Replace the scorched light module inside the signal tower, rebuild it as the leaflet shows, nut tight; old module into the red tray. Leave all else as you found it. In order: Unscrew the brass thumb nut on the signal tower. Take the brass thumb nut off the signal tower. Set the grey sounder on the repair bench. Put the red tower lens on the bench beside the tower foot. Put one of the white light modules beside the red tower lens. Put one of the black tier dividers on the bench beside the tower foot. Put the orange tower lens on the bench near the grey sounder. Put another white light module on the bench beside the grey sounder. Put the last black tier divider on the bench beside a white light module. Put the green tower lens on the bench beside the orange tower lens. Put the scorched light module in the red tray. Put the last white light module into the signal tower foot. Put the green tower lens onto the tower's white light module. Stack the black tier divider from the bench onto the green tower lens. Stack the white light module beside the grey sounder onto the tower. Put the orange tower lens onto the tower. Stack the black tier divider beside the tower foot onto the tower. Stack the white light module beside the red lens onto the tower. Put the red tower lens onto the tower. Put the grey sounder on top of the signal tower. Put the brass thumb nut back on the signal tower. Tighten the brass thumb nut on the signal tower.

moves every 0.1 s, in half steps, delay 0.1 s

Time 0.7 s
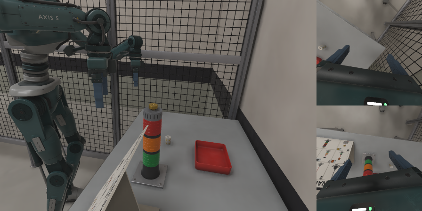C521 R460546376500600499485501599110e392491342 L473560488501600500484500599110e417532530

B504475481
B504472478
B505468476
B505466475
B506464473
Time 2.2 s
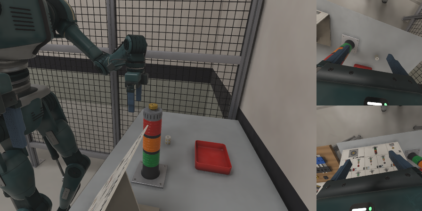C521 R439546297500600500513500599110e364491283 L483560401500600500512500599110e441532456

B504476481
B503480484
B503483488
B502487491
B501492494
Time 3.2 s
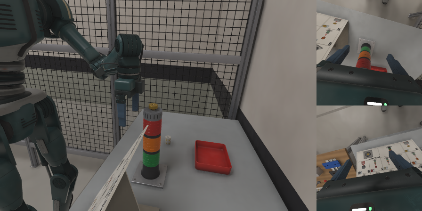C521 R431546279500600500519500598110e356491272 L482560380501600500518500598110e443532440

E505500
E524498
E554496
E588494
E618493
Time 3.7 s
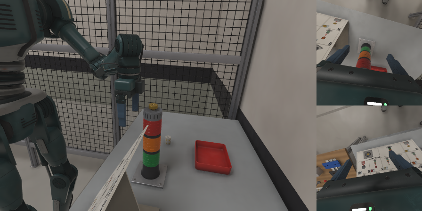C521 R431546279500600500519500598110e356491272 L482560380501600500518500598110e443532440

E636492
E642491
E633491
E611493
E578495
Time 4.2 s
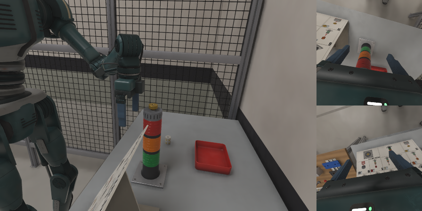C521 R431546279500600500519500598110e356491272 L482560380501600500518500598110e443532440

hold
hold
hold
hold
hold
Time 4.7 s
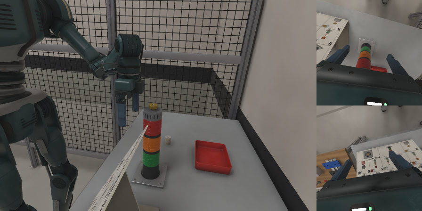C521 R431546279500600500519500598110e356491272 L482560380501600500518500598110e443532440

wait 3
L506494500500504496500
L514484502500514492500
L524472502502524486500
L530462504504534480500e526474518
L536452507506544474500e534466525
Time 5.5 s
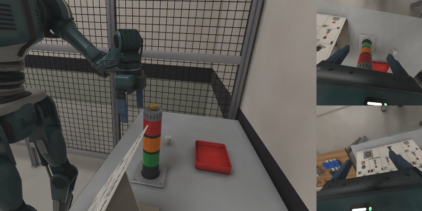C521 R431546279500600500519500598110e356491272 L486554380511599500534496594110e447528442

L542440509508554470500e538458531
L546432509515562466500e539450533
L544426513521568464500e539442537
L540424517529572464500e539434543
L538422523537576463500e537426547
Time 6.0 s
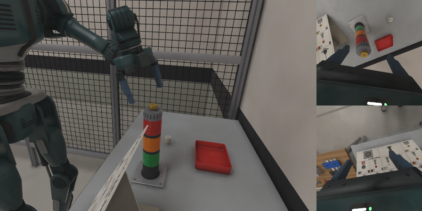C521 R431546279500600500519500598110e356491272 L497536383541591501574466558110e457514451

L534424527545578463500e533420551
L529426532551578467500e527418554
L523432540558576471500e521414556
L519438546562572473500e513414558
L515446550564566477500e505416560
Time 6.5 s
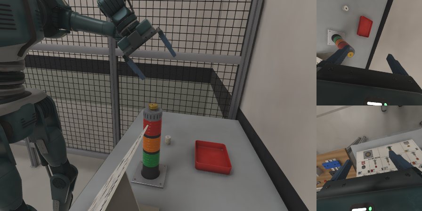C521 R431546279500600500519500598110e356491272 L504517393568573502571434475110e464492466

L511454554566560481500e499416556
L507462558568554485500e491418556
L505466562566550489500e485426554
L501474562560544493500e481440550
L499478556554536497500e479444548
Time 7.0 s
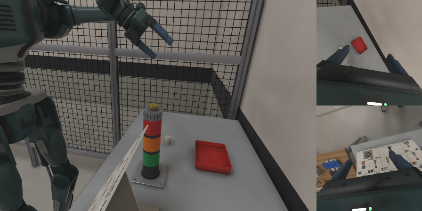C521 R431546279500600500519500598110e356491272 L506507408579561505535462415110e461472480

L497484554550530499500e479452540
L495488548542526501500e479462536
L495490538534520501500e482468532
L496494530526516500500e486480520
L496496520518510500500e490486516
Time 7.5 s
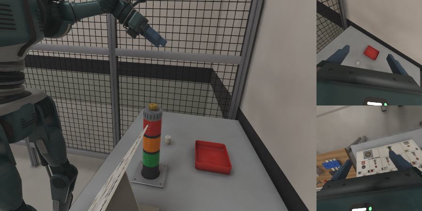C521 R431546279500600500519500598110e356491272 L505504420581557509514496401110e456462489

L498498512510506500500e494490508
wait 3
L500500500
hold
hold
R502504502504504500500
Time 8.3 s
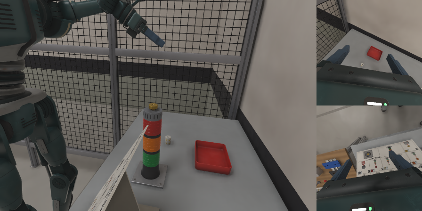C521 R431546279500600500519500598110e356491272 L505504422582557509512500401110e455461490

R506508506506508500500
R510512510510510498500
R512514514512512498500e508518502
R516518518514516500500e512524502
R524518526518518500500e518534504
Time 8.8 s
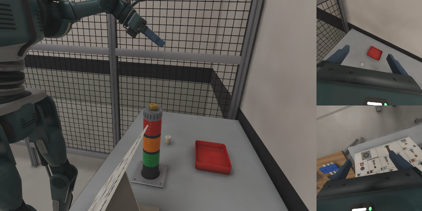C521 R433549281501600508527493596110e358497273 L505504422582557509512500401110e455461490

R530520532522520500500e524538506
R535522539524520500500e530540508
R541520549524518502500e538542511
R549516557524518504500e548546515
R557512567526518506500e558540517
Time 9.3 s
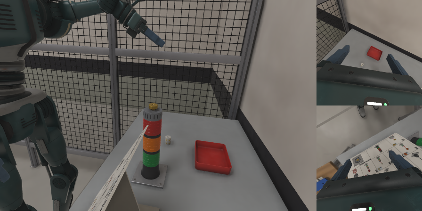C521 R442554292502596528544474586110e367508275 L505503422582557510512500401110e455461490

R563508577526516506500e566534519
R567498583524512508500e576530523
R571490589524508510500e586522527
R575480595520506512500e594508529
R574470599514504514500e597494534
